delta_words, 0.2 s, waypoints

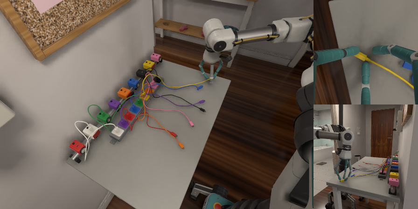R 268 663 694, 17 98 7, -91 18 -37, 26, tips 0 -20 199, 17 10 199, -17 10 199. Base. Camera 681, -3 79 62, 100 4 0

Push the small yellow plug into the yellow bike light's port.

R left 2 away 4 tipaway 0 close 1t500501500i500500500m500500500 B500501500
